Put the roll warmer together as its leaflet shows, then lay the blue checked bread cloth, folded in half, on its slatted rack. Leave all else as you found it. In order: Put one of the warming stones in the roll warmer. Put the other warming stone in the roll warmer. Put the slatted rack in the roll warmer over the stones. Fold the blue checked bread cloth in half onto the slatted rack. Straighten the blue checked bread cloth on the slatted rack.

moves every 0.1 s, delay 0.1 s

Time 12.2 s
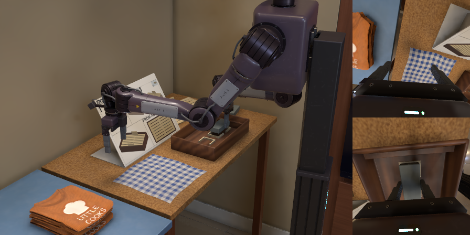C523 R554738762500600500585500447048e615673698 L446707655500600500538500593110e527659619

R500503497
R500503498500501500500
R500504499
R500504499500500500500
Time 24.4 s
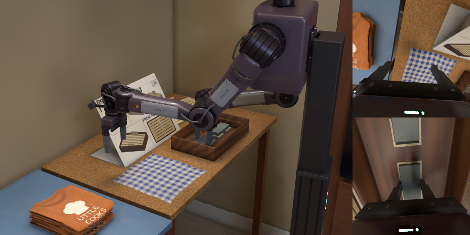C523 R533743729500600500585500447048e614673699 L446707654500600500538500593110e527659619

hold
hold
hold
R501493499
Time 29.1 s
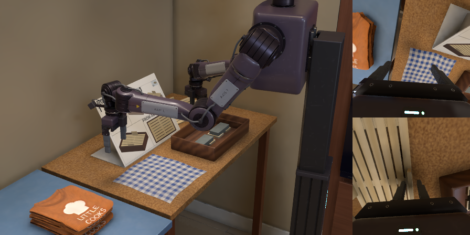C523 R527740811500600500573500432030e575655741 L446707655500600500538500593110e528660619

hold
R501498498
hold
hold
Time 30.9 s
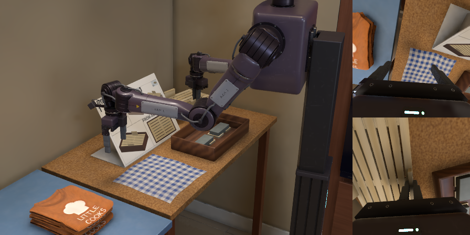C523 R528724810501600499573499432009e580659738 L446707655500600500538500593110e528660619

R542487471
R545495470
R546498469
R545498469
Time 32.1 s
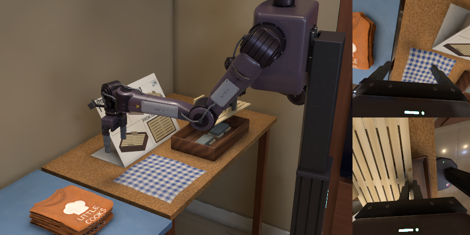C523 R567717761501600500579499438009e630670700 L446707654500600500538500593110e527659619

R495499448500494501500
R495500452500495501500
R497504466500496501500
R498507482
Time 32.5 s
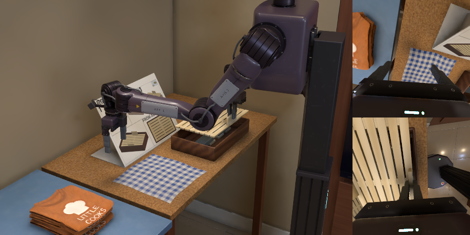C523 R564718738501600500584499445009e643665700 L446707654500600500538500593110e527659619

R499506492
R499502497
hold
R501499500
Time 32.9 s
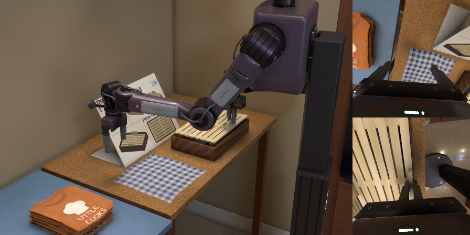C523 R563720733501600499585499447009e644664699 L446707655500600500538500593110e527659619

hold
R501499499501500501500
hold
hold
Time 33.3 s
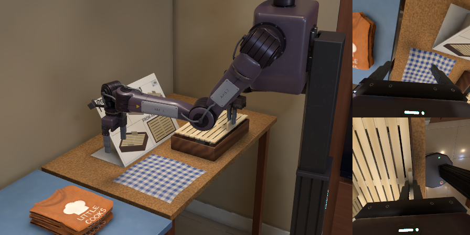C523 R563721733500600500585499447009e644664699 L446707654500600500538500593110e527659619

hold
hold
R500499501
R500499502
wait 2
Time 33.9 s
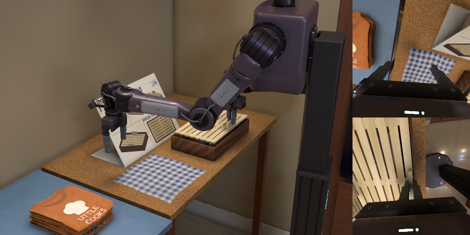C523 R563721733500600500585500447009e644665699 L446707654500600500538500593110e527659619

hold
R500500499
R500502498501500502500
R500504498
R500504498
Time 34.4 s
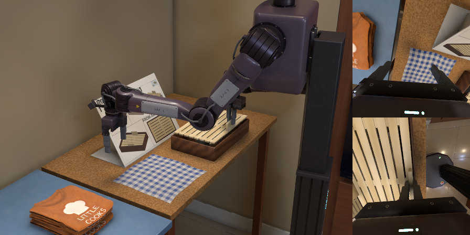C523 R563721733500600500585500447009e644664698 L446707655500600500538500593110e527659619

R500504499
R500504500
R500504500
R500504499
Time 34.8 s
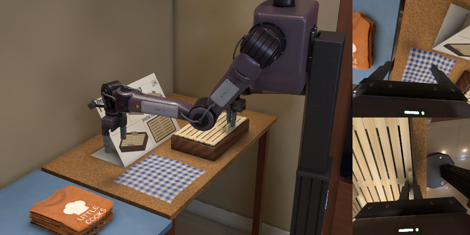C523 R563724733499600500585501447009e643665696 L446707654500600500538500593110e527659619

R501504499
R501504500
R501504500
R500504500
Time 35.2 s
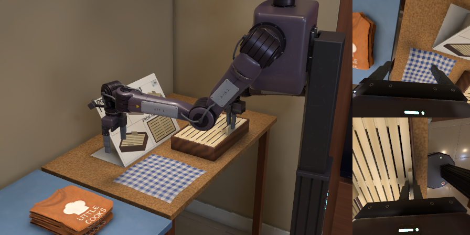C523 R563726733499600500585501447009e642665694 L446707654500600500538500593110e527659619

R501504500
R501504499
R501504499
R500504500
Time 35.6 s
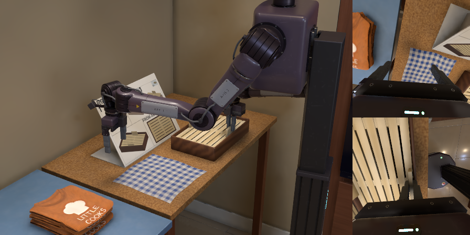C523 R563729733499600500585501447009e641665692 L446707654500600500538500593110e527659619

R500503500
R501501499
hold
hold
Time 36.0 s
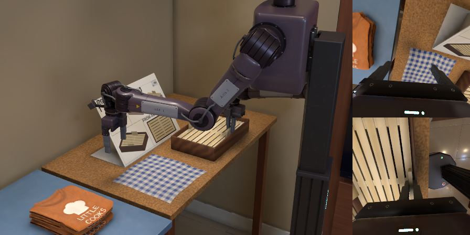C523 R563730733499600500585501447010e640665691 L446707654500600500538500593110e527659619

R501499500
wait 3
R500500500500500500521
hold
hold
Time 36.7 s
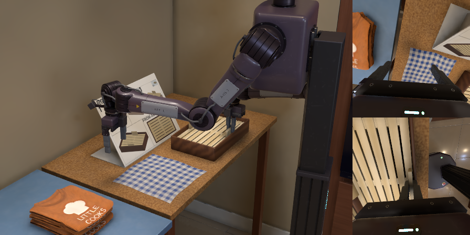C523 R563730733499600500585501447010e640665691 L446707654500600500538500593110e527659619

hold
hold
R501499499
hold
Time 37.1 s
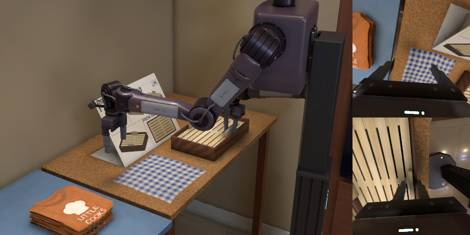C523 R563730733499600500585501447031e640665691 L446707654500600500538500593110e527659619

hold
hold
R501499500 L501498500
R501493500e499494500 L501493500e498492500
R501485500e499485500 L501484499e498483500
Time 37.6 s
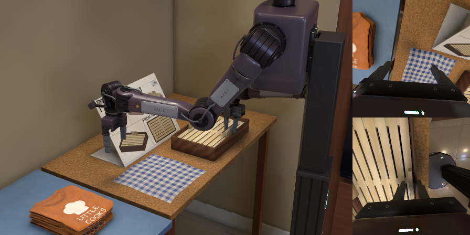C523 R563730733499600500585501447031e640665691 L446707654500600500538500593110e527659619

R501479500e498480501 L501478499e498478500
R501478499e498480502 L502478500e498478500
R501481499e497481500 L502481500e498479500
R501489500e497488500 L501488499e498485499
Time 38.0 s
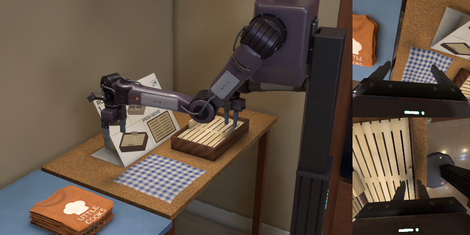C523 R563723733499600500585501447031e640657691 L446700654500600500538500593110e527651619

R501496500
hold
hold
L501498500
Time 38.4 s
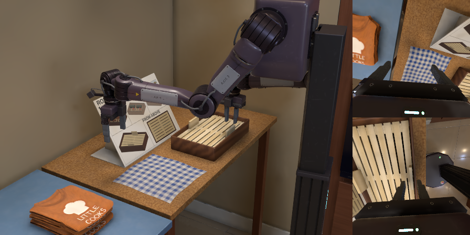C523 R563719733499600500585501447031e640654691 L446696654500600500538500593110e527648619

hold
R499499498500497500500 L503500499501503501492
R494500495500490500500 L505504498502508504500
R491500492500485500500 L507508498502513505483
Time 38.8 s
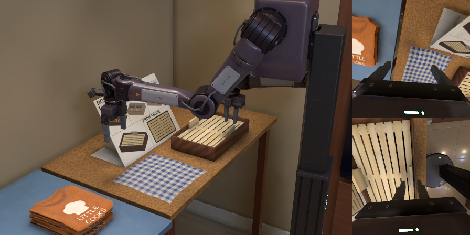C523 R562719732499600500587501450031e640654691 L446696654499600501541500591110e528648619

R489499491500483500500 L508510497503515506500
R488499491500482501500 L508510497504516506474
R489500491500482501500 L508510497505516506500
R489500490500482500503 L509510497505516506489
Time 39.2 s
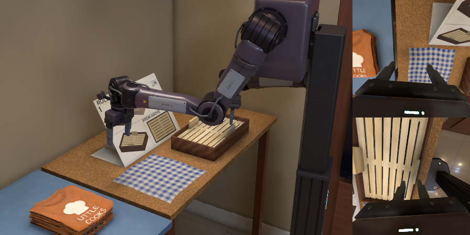C523 R557719729499600500596501471031e639655695 L449700653492599506559500581086e534653615

R488499490500482500500 L509510497505516505500
R488499491500481500500 L509509498506517505490
R489500491500481500500 L509510498506517505500
R489500490500482500500 L510510498506516504492
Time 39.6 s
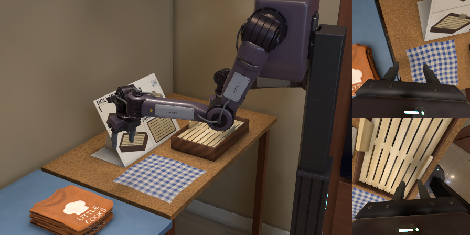C523 R552719725499600500600501500034e638656699 L453705652486598517577500563065e541656612

R488499490500482500500 L510510498505516503500
R488499490500482500500 L511510498505517503494
R488499491500482500500 L511510497503517502500
R489500491499482500503 L511510497501517500496
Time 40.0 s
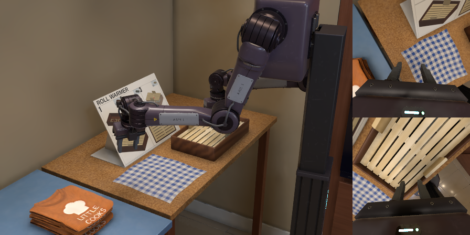C523 R546719720500600500595500531034e635657702 L457711651487595530592500539051e544658610

R489499491499482501500 L512511496500518499500
R489499490500482501500 L512511495498518499500
R489500490500482500500 L512511494496517500500
R489500491500482500500 L511511495494517500500
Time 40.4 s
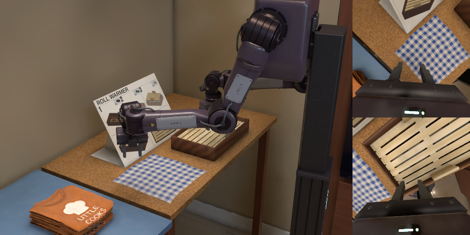C523 R540719716499600500583501556037e631659704 L462716650496595530599500512047e542657609

R488499491500482500500 L511511495493516500500
R489499491500481500500 L511510494493516500500
R488499491500481500500 L511510494492516500500
R489500490500482500500 L510510494492516501500
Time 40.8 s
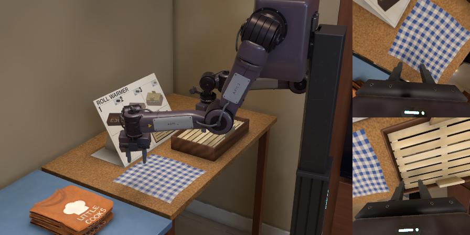C523 R535719712500600500563500578037e626660705 L466721647503598520599500487047e539656606

R489500491500482501503 L510510494493516502500
R489500491500482500500 L511510494493516502500
R489499491500482500500 L510510494493516503500
R489499491499482500500 L508514495494515503500
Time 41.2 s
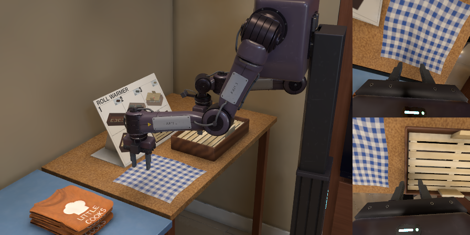C523 R529719708500600500539500592037e621661706 L471726645503600508593500462047e538656602

R489499491499482500500 L508522496495514503500
R488500491500482500500 L506525497496511502500
R488500491500482501500 L504523498498505501500
R489499491500482501500 L501516500500501501500
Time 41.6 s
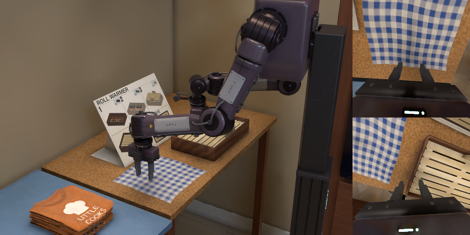C523 R524719704500600500511500599040e615662705 L473736643501600500584499446047e536655595

R490499491500482500500 L501508500
R489499491500482500503 L501502500
R489500491500482500500
R489499491500482500500
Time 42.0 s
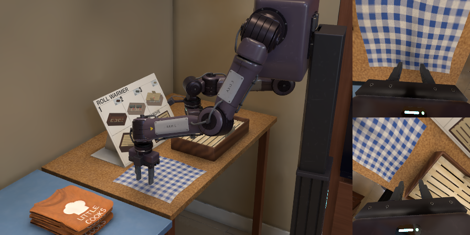C523 R518719699500600500483500599040e609662705 L473740643500600500584500446047e535654594

R489499491500482500500
R488500491500482501500
R488499491500482501500
R489499492500481500500
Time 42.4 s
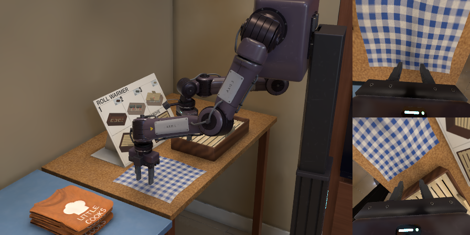C523 R513720695500600500456500590043e603662705 L473740643500600500584500446047e535654594

R490500492500481500500
R489500491499482500503
R489499491499482500500
R489503491500482501500
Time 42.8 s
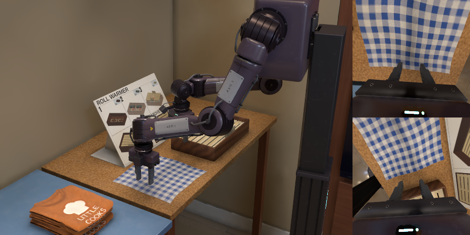C523 R507720691500600500432500574043e596661705 L473740643500600500584500446047e535654594

R489512491500483501500
R492523494500486500500
R496535497500492500500
R500539500
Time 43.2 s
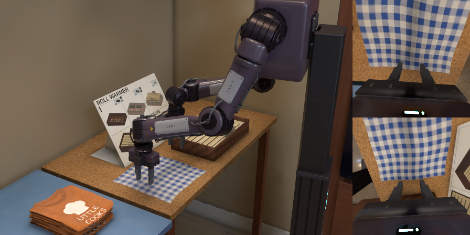C523 R503725688500600500418500557046e589659707 L473740643500600500584500446047e535654594

R501531501
R501519501
R502508500
R502502500
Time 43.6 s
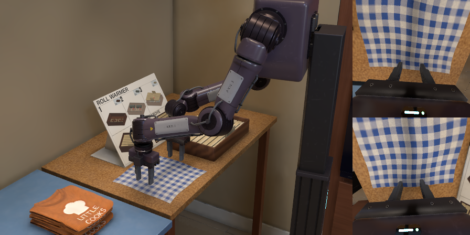C523 R502740688500600500417500555046e585657710 L473740643500600500584500446047e535654594

hold
hold
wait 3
R501499501 L503498501
hold
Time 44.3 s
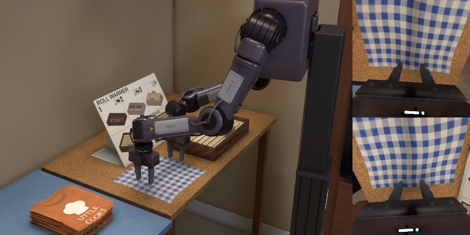C523 R502740688500600500417500555046e585657710 L473740643500600500584500446047e535654594

hold
hold
R501507501 L500507499
R501515500 L499514498
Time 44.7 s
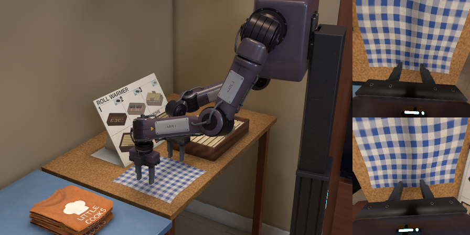C523 R502740688500600500417500555046e585657710 L473740643500600500584500446047e536654594

R501516500 L499515498
R500513500 L500513499
R501508500 L501508500
R502503500 L501502501
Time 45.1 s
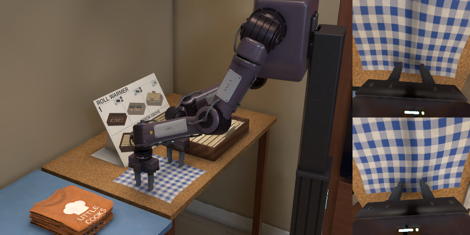C523 R502747688500600500417500555045e582656710 L473747642501600500584500446047e533653595

L502500501500500500497
hold
hold
R502503500500500500495 L501500501500500500504
